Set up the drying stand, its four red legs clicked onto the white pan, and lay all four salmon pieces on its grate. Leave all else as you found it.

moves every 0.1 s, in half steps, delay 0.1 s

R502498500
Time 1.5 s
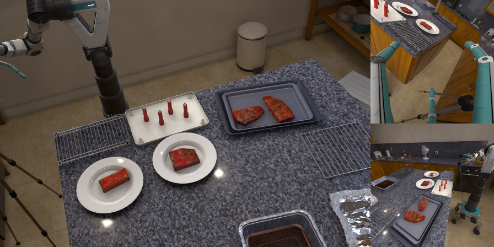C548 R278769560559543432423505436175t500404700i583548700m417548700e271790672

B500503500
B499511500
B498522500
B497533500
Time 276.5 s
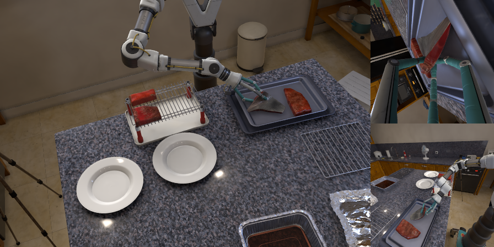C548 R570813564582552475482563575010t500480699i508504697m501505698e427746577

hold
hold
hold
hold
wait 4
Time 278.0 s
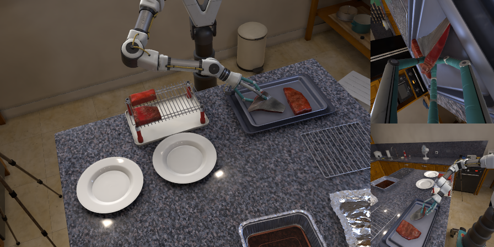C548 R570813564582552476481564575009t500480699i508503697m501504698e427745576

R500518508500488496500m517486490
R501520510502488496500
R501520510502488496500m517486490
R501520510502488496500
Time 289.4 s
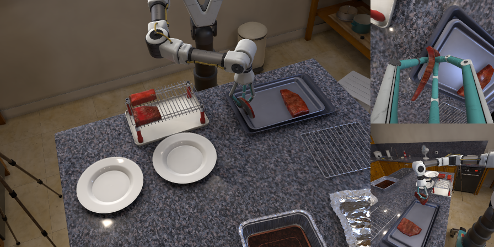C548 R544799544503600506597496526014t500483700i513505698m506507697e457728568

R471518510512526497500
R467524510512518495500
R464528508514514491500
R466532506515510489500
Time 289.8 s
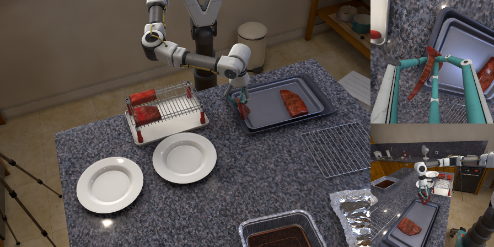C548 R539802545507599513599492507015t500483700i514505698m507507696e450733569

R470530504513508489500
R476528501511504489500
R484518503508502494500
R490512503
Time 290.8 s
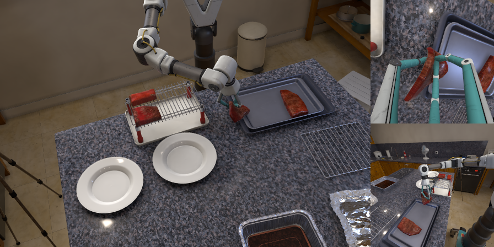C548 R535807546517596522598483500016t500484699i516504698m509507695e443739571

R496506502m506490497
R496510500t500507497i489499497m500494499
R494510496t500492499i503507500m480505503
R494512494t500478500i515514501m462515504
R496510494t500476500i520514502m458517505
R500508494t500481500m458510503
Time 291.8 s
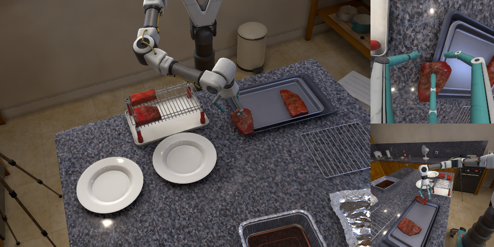C548 R533808544516596522599483501071t500456699i536520700m466522697e443739571

R500508494m479501502
R500508494m480501503
Rm480500503
R502508494m480499503
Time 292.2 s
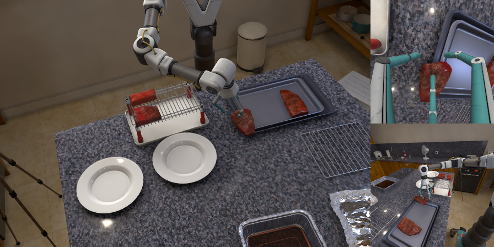C548 R533808543516596522599483501071t500459699i536520700m464523698e443739571

hold
Rm480499502
Rm480499502
Rm480499502
Rm480498502
R500508498
R500498498
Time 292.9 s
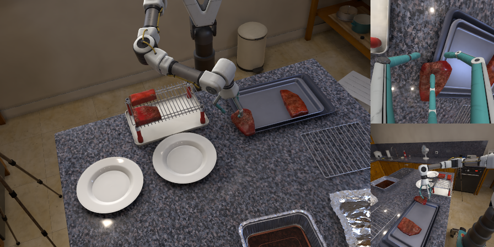C548 R533808542517596521598483501070t500459699i536520700m464521700e444739571

R500488498
R500480498
R502474500t500503500i497499500m495499500
R508468504498498502500t500505500i495498500m509500498
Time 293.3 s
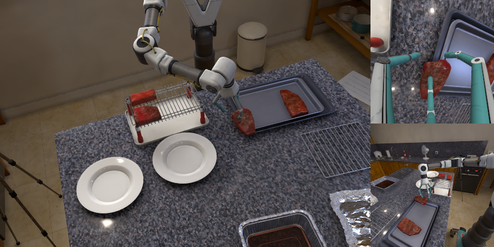C548 R533805542516596522599483501078t500459699i536520700m449520701e444737570

R517466509496496504500m510502498
R537472516491490511500m510499499
R557482521485486515500m505499500
R576488526481480519500m505499500
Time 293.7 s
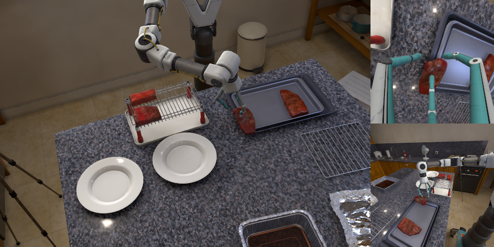C548 R536801543512597519599487505065t500463699i532519700m462521700e446734569

R584490527479478521500m505498500
R586494529477478523500t500501500i498499500m502499500
R584498527477480525500t500506499i492495499m507496499
R579508524480482527500t500502500i498499500m502499500
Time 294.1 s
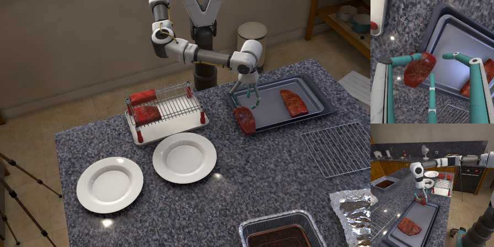C548 R549800546497600507598501518060t500464699i530518700m466519700e464728568

R573514518482486529500t500504500i496497500m504498500
R565526514484490531500t500504500m504498500
R557530511488494531500t500504500
R542530508489498527500m504498500
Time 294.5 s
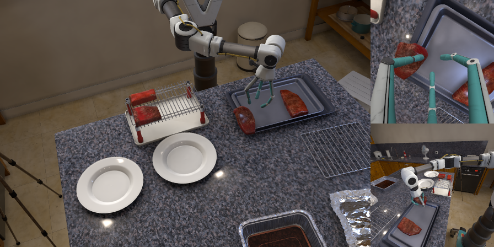C548 R560803548479598496594521525048t500470699i525515699m472516699e487724572

R530522504493500520500t500503500i494497499m505497499
R514512503495500512500t500500501i500501500m501499500
Ri501501500
R500500502
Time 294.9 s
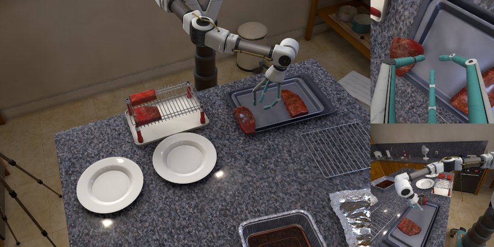C548 R565807549467594493591533524042t500472700i523514699m476514699e503725579

hold
R500498502
R500500504
R500512504500500498500
R498526506
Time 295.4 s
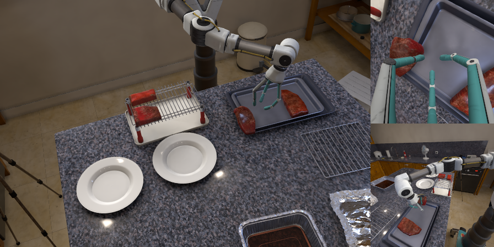C548 R565807549467594492591533524045t500471700i525515699m475514699e503725579

R496532506498498498500
R494530506
R490522505
R486514503
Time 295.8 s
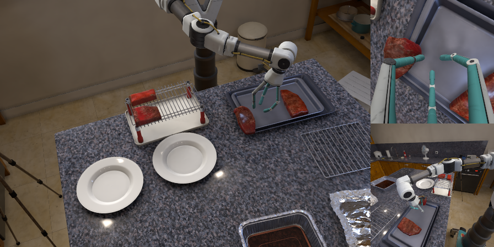C548 R564812549468594491591533525045t500471700i525515699m475514699e502728579

R484506499500500502500
R484504497498500504500
R488504499498500506500
R494506500
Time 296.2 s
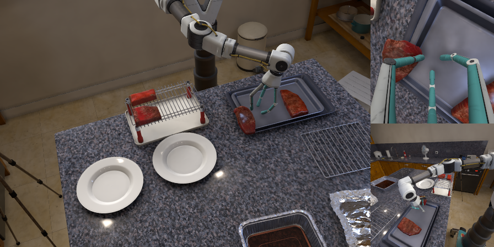C548 R561814549467594491591534525045t500471700i525515699m475514699e500729578

R498508502498500504500
R500510502498500504500t500500499
R498512502498500506500m500501501
R498514500498500506500t500498500i503503501m498503501
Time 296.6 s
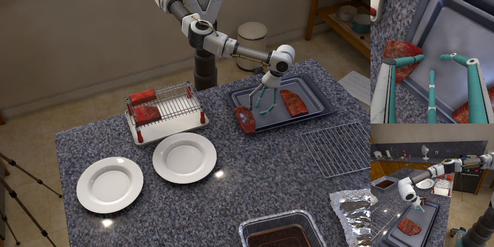C548 R561815549465593490590536525044t500471700i524513699m475513699e502729579

R494514500500500502500i504504501
R492512500502500496500t500497501i505506502m496506502
R490512499502500492500t500497500i507508502m494508502
R490512499502500492500i507508503m494509503
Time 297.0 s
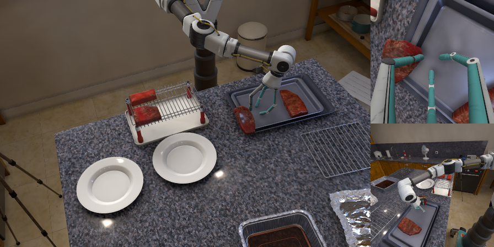C548 R561815549465593490590537525044t500469700i525512698m475512698e502729579

R490512499502500494500t500494500i511511503m490511503
R490512499504500494500t500496500i509510503m491510502
R490512499504500494500t500491500i515513503m485514502
R492512498504500494500t500494500i513511503m488512502
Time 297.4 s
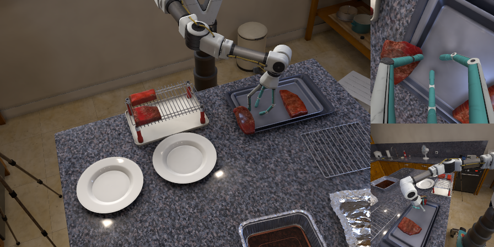C548 R560815548470595491592531525047t500468699i525514698m475514698e496729576

R492512500502500494500t500487500i519514503m482514502
R492514500502500496500t500490501i515512503m487512503
R490514501502500496500t500483501i520515502m482514502
Rt500481501i520515501m483514501
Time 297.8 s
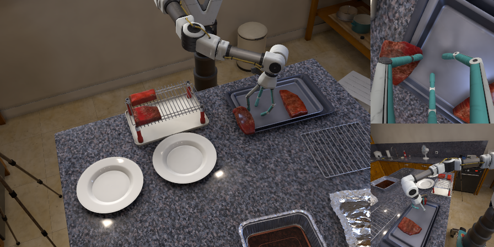C548 R559815548474596492593527526061t500465698i532518699m466520699e492729575

R490516499t500480501i519515501m483513501
Rt500480501i516513501
Rt500480501i512511501
Ri509509501m493507501
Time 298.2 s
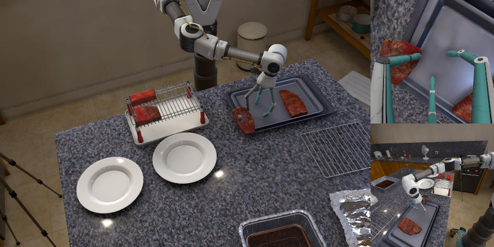C548 R560814548476597493593525526080t500461698i543525699m457525699e491729574

R490518499500502502500t500481502i507508501m495506501
Rt500481502i504506502m497505502
Rt500481502i503506502m499504502
Ri500505501m500503501
R486520497i499504501m502503501
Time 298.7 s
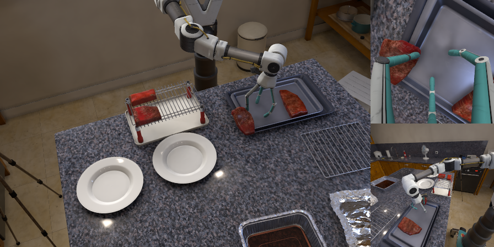C548 R560814549477597494594524526086t500456700i546525700m455525700e491730574

Ri497504501m503502501
Ri496503501m505502501
Ri494503501m506501501
Ri493502501m508501501
Ri491502501m509501500
Ri490501501m510500500
Ri490501500m510500499
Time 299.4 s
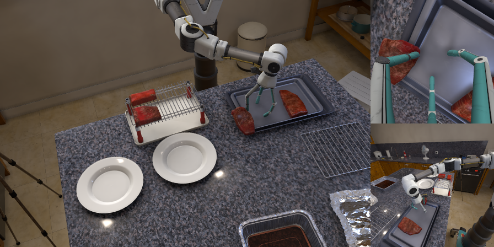C548 R560814549477597494594524526082t500455700i543525700m458524700e491730574

Ri490501500m507500500
Rt500484500i491500500
hold
hold
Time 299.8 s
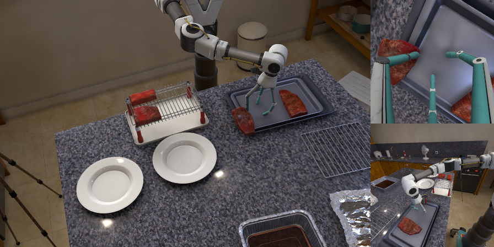C548 R560814549476597494593524526075t500455700i538523699m464523699e491730574

Rt500485500i495501501m503500501
Ri496501501m502500501
Ri497501501
Ri498501501
Rt500486500i499501501m501500501
Ri500501501
Ri501501501m500500501
R482518495
R482522495t500486501i502501501m499500501
R480526495t500484500i505502501m497502501
R478526493500500502500m496502501
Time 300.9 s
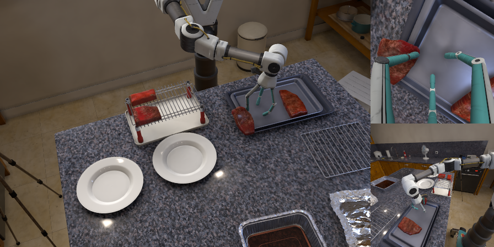C548 R561815549477597493594524526072t500455699i535522699m464522699e491730574

R476526493500500500500t500483501i508504502m494503502
R473526491t500482500i510505502m492504502
R473524491500502502500
R473524491500502502500t500478500i514506502m488506502
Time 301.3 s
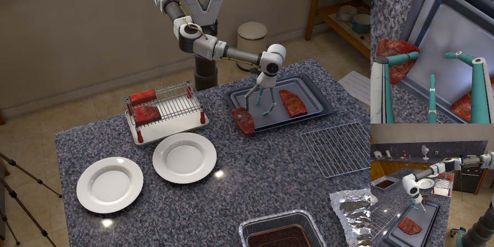C548 R560815549479598494594522526073t500455699i535522699m464522699e489730574

R474524493t500480500i513505502m489505501
R474524493500502500500t500475500i518507502m484507501
R474524493t500478500i515506502m488505501
R474524493502500500500t500472499i520509502m484508501
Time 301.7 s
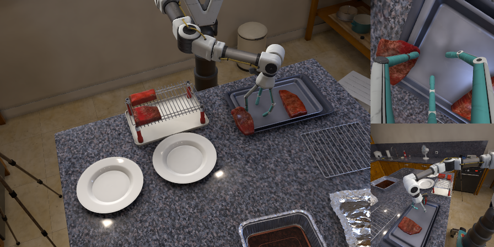C548 R560815548480598494594521526081t500455699i540523699m457524699e487730573

R474526493t500475500i516507502m491506502
R474526493500500500500t500469499i520511501m486509501
R474526493t500473499i514509501m492507501
R473526491500502500500t500467498i517512500m488510500
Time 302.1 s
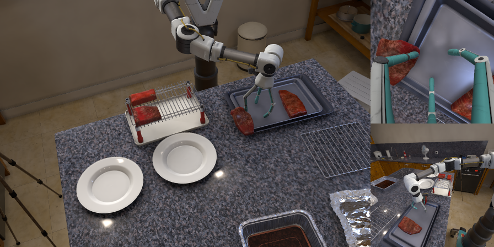C548 R559814548482598494594519527092t500453699i549525700m450527700e486730572

Ri516512499m489509499
Ri514513499
Rm494507500
Ri505510500m497506500
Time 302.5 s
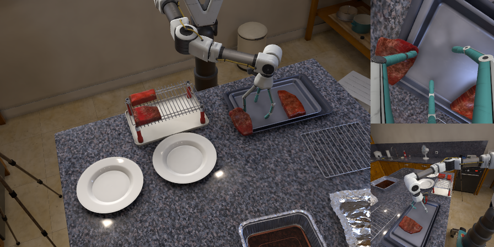C548 R559815548482598495595518526107t500449699i558529699m444530699e485730572

Ri502509501m499506501
Ri499507501m500505501
Ri497506501m502504501
Ri495504502m504504501
Ri493504502m505503501
Ri491503502m506503501
Ri490502501m508502501
Ri488501501m509501501
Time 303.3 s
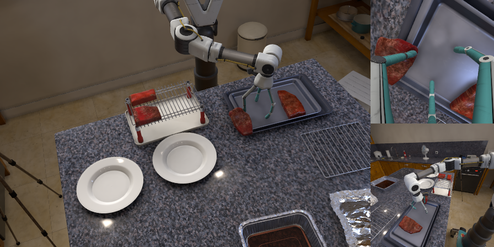C548 R559814548483598495595518527110t500448699i558533699m444532699e485730572

Ri488500501m509501501
Ri487500501m510501501
Ri487499501
Ri487499501m510500500
R476526493i487498501
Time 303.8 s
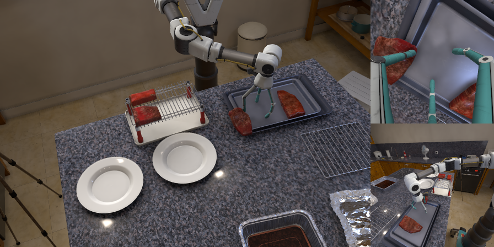C548 R559815548483598495595518527105t500446699i554532699m447531699e485730572

Rm508500501
hold
Ri492500502
Ri494500502
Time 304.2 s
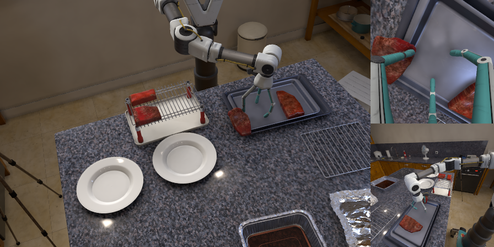C548 R559815548483598495595518527099t500443699i547529699m453529699e484731572

Ri495500502m503501501
Ri496500502m502501502
Rt500479499i497500502m500501502
Rm500501501
Ri498500502m499501501
Ri499500501m498501500
Ri500500501m497501500
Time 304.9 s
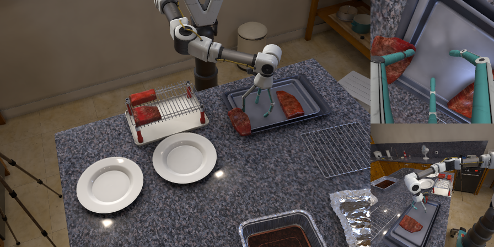C548 R559815549483599495595517527098t500442699i546528700m454528700e484731572

hold
Ri501501501m496502501
Ri502501501m495503501
Ri503502501
Ri504502501m494503501
Rm493503501
Ri505502501
Ri506503501m492504501
Rm491504501
Ri507503501m490504500
Rt500480498i508503501
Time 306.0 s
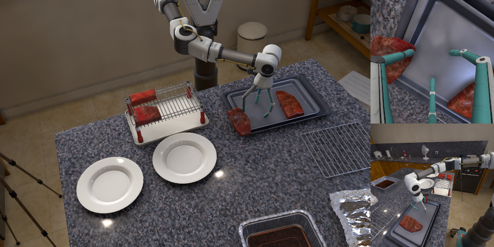C548 R559815548483598495595517527099t500442699i547528699m452528699e484731572

Ri508504501m491504500
Ri508504501m493504501
Ri509504501
Rt500481498
Rt500481499i510505501m496503501
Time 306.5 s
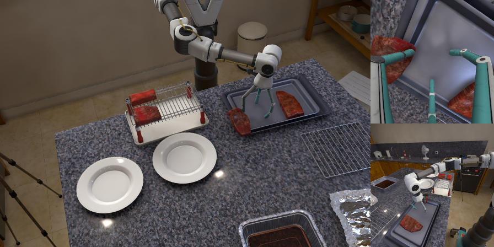C548 R559815548483598495595517526103t500442699i548528699m447530699e484731572

Rm497502501
Ri510505501m499501501
Ri510505501m500501501
Ri511506501m502500501
hold
Rm503500501
Ri511506501m504499501
Ri511507501m505499501
hold
Ri511507501m506498501
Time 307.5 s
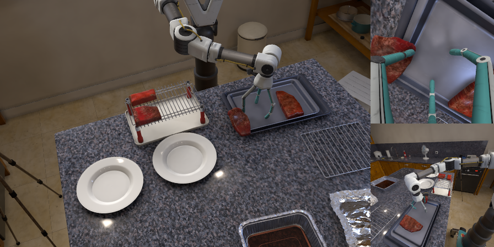C548 R559815548484599495595517526104t500443699i550528699m446531700e484730572

Rm506498501
Ri511508501m507497501
Rm508497501
hold
Rt500479498m508497500
Ri511509500m507497500
hold
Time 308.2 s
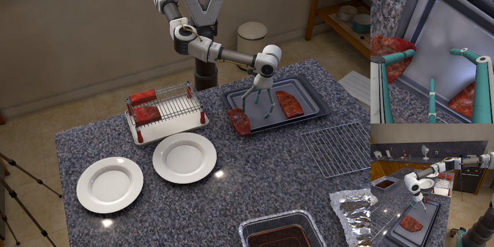C548 R559815548483598495595517526101t500443699i550528700m451529699e484730572

hold
Rm504499501
hold
Rm503500501
Ri512510500
Rm502500501
hold
Ri510509501m501501501
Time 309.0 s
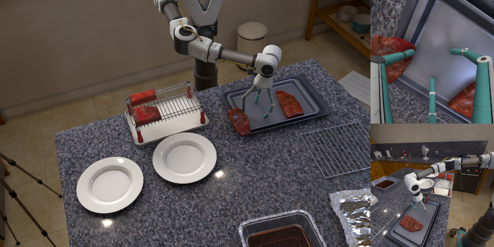C548 R559815548483598495595518526102t500443699i552529699m452528699e484731572

Ri508508501
Ri506507501
Ri504505501m501502501
Ri502504501
Ri500502502m501503501
Ri497500502
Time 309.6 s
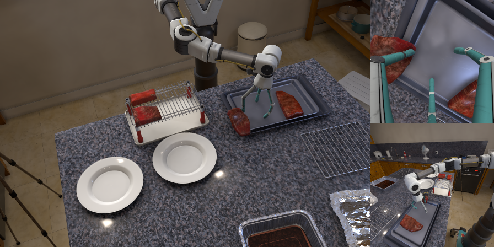C548 R559815548483599496595517526108t500442699i558535699m451527699e484731572

R480526495i495499502m501504501
Ri494498502
Ri492497502m501505501
Ri491496502
Ri489495502m501506501
Ri488494502
Ri487493502m501507501
Ri485492501m501508500
Rt500481498i484491501
Rt500481499i485492501
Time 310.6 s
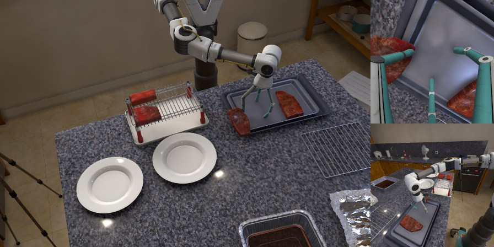C548 R559815548484599496595517526107t500442699i555532699m450527700e484731572

Ri487494501m501507501
Rt500489500i491496501m503503501
R484518495t500504500m507496501
R492508496t500511500m510493501
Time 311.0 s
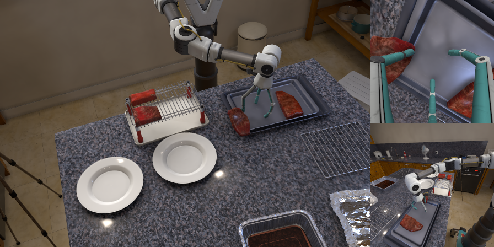C548 R559815548483599495595517526099t500442700i546525699m450530699e484731572

R500500500t500504500i495498501
R506490504t500504500i495498500m504496500
R510474507t500502500i497499500m502499500
R510454507t500513498i487493498m513492498
